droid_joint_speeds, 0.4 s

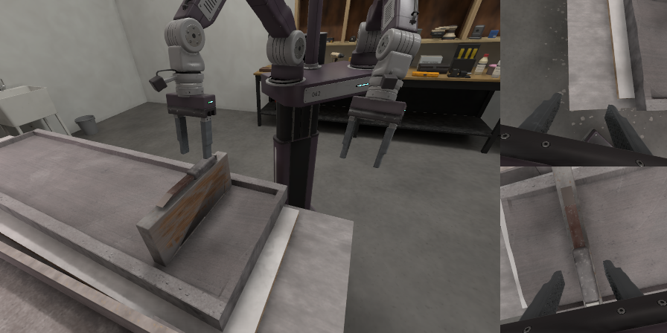R joints 60 36 94 4 39 -17, 296 -578 255, 12 -13 -98, -72 -69 0, 63. L joints -39 50 80 19 27 -36, 472 -195 223, 22 -36 -91, -86 -51 0, 70. Torso joints 894. Camera 832 -608 540, -79 26 -56, 35 93 -7

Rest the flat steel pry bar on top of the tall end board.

[0.04, -0.40, 0.20, 0.00, 0.20, -0.03, 0.43, 0.00, 0.01, -0.02, -0.01, 0.01, 0.01, 0.36, 0.000]
